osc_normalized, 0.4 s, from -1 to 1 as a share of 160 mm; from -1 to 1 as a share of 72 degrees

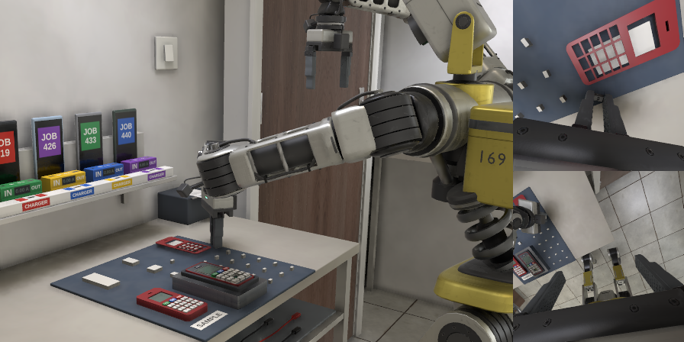R 401 -44 392, 0 0 -100, 0 -100 0, 110. L 527 186 21, 0 0 -100, 92 -40 0, 16. Base. Camera -486 1020 466, 71 -67 -20, -68 -73 2

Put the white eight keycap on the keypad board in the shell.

[0.000, 0.000, 0.000, 0.000, 0.000, 0.000, -1.00, 0.000, 0.000, 0.020, 0.000, 0.000, 0.000, 0.80, 0.000, 0.000, 0.000]
